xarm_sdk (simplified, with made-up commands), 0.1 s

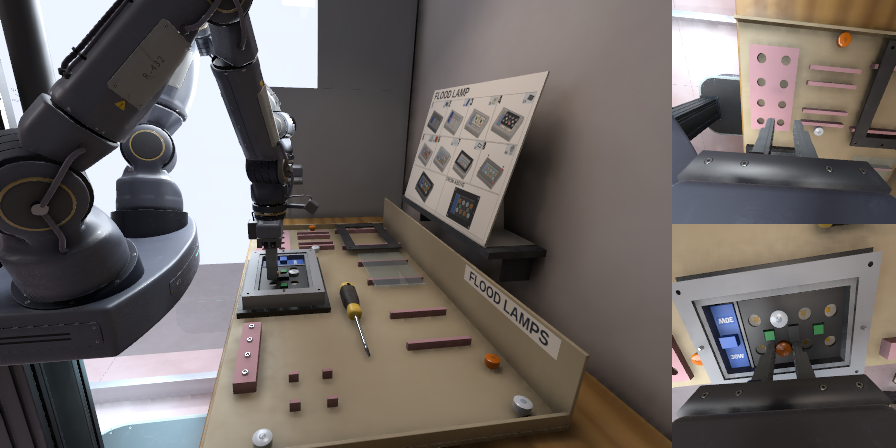R 343 11 46, 0 0 -100, -4 -100 0, 25. L 367 253 119, 0 0 -100, 100 0 0, 26. Base. Camera 369 -672 365, 15 94 -30, 99 -15 2
right.set_servo_cartesian([342.6, 10.7, 46.4, 179.8, -0.1, -2.5])
right.set_gripper_position(192)
left.set_servo_cartesian([367.2, 252.8, 119.1, -179.9, 0.1, 89.9])
left.set_gripper_position(203)
base.move(0.0, 0.0, 0.0)

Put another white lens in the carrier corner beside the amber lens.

right.set_servo_cartesian([342.3, 3.8, 68.8, 179.7, -0.1, -0.8])
right.set_gripper_position(246)
left.set_servo_cartesian([367.2, 252.9, 119.1, -179.9, 0.1, 89.9])
